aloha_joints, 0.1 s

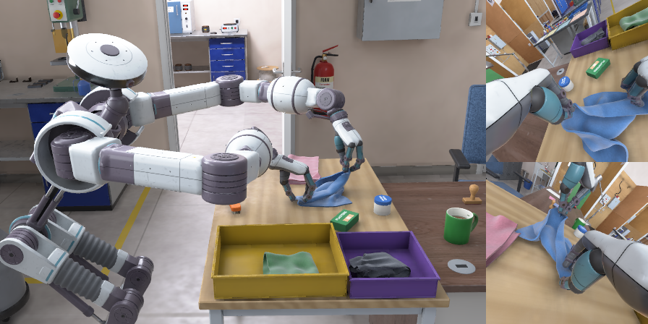R joints 127 27 -98 112 41 -91 101, 770 20 27, 18 -4 -98, 96 -22 18, 25, tips 21 34 154, 29 78 155, 6 79 155. L joints 130 32 -92 69 110 -54 -26, 947 78 106, 3 -5 -100, -53 85 -5, 0, tips 21 -49 153, 33 -56 153, 6 -66 154. Torso joints 277. Base. Camera 621 -1490 757, -3 93 -37, 100 2 -3
[2.272, 0.558, -1.609, 1.205, 1.915, -0.944, -0.462, 0.00, 0.021, -0.049, 0.153, 0.033, -0.056, 0.153, 0.006, -0.066, 0.154, 2.213, 0.477, -1.712, 1.956, 0.709, -1.582, 1.760, 0.21, 0.021, 0.034, 0.154, 0.029, 0.078, 0.155, 0.006, 0.079, 0.155, 0.277, 0.000, 0.000, 0.000]

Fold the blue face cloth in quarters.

[2.272, 0.558, -1.609, 1.205, 1.916, -0.944, -0.462, 0.00, 0.025, -0.079, 0.141, 0.028, -0.044, 0.147, 0.007, -0.058, 0.150, 2.211, 0.480, -1.712, 1.953, 0.708, -1.577, 1.756, 0.12, 0.021, 0.038, 0.154, 0.030, 0.071, 0.155, 0.006, 0.073, 0.155, 0.277, 0.000, 0.000, 0.000]
